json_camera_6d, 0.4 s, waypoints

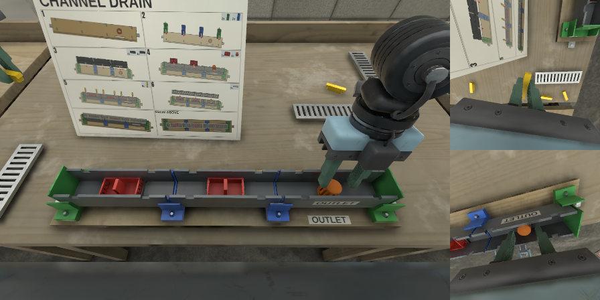R 203 53 358, 0 72 69, 100 1 -1, 42. L -406 -144 374, 0 55 83, -26 80 -54, 11. Base. Head 0 56. Camera 415, 0 -56 -83
{"right": {"position": [0.203, 0.053, 0.358], "rotation": [0.017, -0.691, 0.723, 1.000, 0.014, -0.011], "gripper": 0.042}, "left": {"position": [-0.406, -0.144, 0.374], "rotation": [0.965, 0.220, -0.140, -0.261, 0.804, -0.535], "gripper": 0.011}, "base": [0.000, 0.000, 0.000], "head": [0.000, 0.978]}

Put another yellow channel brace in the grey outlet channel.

{"right": {"position": [0.240, 0.014, 0.360], "rotation": [0.245, -0.704, 0.667, 0.969, 0.205, -0.139], "gripper": 0.042}, "left": {"position": [-0.359, -0.119, 0.362], "rotation": [0.999, -0.038, 0.026, 0.046, 0.831, -0.555], "gripper": 0.007}, "base": [0.000, 0.000, 0.000], "head": [-0.003, 0.978]}
